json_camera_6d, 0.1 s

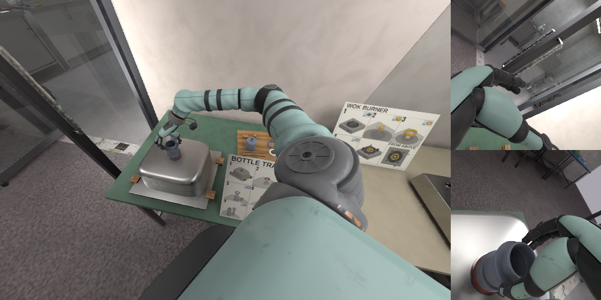R -231 -23 638, -3 62 78, -91 30 -28, 58, tips 13 4 104, 18 75 105, 4 75 105. L -446 58 287, 32 -79 53, 91 11 -39, 81, tips 13 10 103, 18 -89 104, 3 -89 105. Base. Head -46 49. Camera 708, 4 -63 -78
{"right": {"position": [-0.231, -0.023, 0.638], "rotation": [0.413, 0.720, -0.558, -0.910, 0.305, -0.280], "gripper": 0.058, "thumb": [0.013, 0.004, 0.104], "index": [0.018, 0.075, 0.105], "middle": [0.004, 0.075, 0.105]}, "left": {"position": [-0.446, 0.058, 0.287], "rotation": [-0.251, -0.609, -0.753, 0.913, 0.109, -0.393], "gripper": 0.081, "thumb": [0.013, 0.010, 0.103], "index": [0.018, -0.089, 0.104], "middle": [0.003, -0.089, 0.105]}, "base": [0.000, 0.000, 0.000], "head": [-0.802, 0.853]}

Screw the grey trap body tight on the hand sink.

{"right": {"position": [-0.232, -0.022, 0.637], "rotation": [0.652, 0.605, -0.457, -0.757, 0.486, -0.437], "gripper": 0.058, "thumb": [0.013, 0.004, 0.104], "index": [0.018, 0.075, 0.105], "middle": [0.004, 0.075, 0.105]}, "left": {"position": [-0.446, 0.058, 0.287], "rotation": [-0.250, -0.608, -0.753, 0.913, 0.110, -0.392], "gripper": 0.081, "thumb": [0.013, 0.010, 0.103], "index": [0.018, -0.089, 0.104], "middle": [0.003, -0.089, 0.105]}, "base": [0.000, 0.000, 0.000], "head": [-0.801, 0.852]}
